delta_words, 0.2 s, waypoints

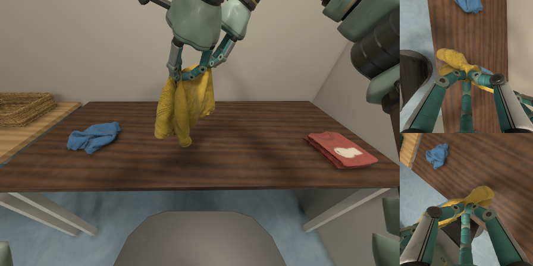R 27 97 458, -50 86 13, 87 50 3, 1, tips 0 -12 145, 3 1 146, -9 3 144. L -47 97 333, -36 86 37, -40 -50 77, 2, tips 0 11 145, 6 -3 147, -9 -4 145. Base. Head 0 40. Camera 1292, 0 65 76, 100 0 0

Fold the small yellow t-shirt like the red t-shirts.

R right 2 down 1 away 2 tipaway 0 open 37t500528481i465480463m533483470 L right 2 down 1 away 2 tipaway 0 open 36t500472480i462521461m533519469 B498502503
